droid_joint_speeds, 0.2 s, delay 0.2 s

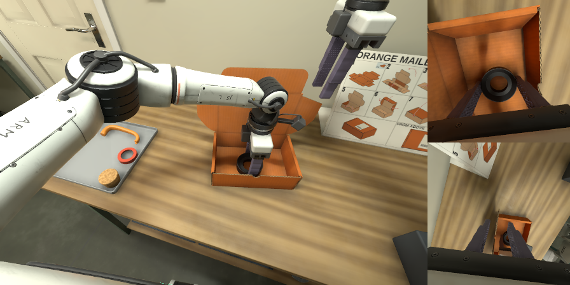R joints 105 23 -86 56 -84 105 -62, 586 -203 1052, 0 0 -100, -100 -10 0, 44. L joints 90 -3 -106 66 -83 76 -17, 486 -57 821, 0 0 -100, -100 -10 0, 83. Torso joints 331. Base. Head 9 49. Camera 147 12 1297, 65 10 -75, 15 -99 0

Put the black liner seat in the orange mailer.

[0.00, 0.00, 0.00, 0.00, 0.00, 0.00, 0.00, 0.66, 0.00, 0.00, 0.00, 0.00, 0.00, 0.00, 0.00, 0.23, 0.000, 0.000, 0.000, 0.00, 0.00, 0.00]
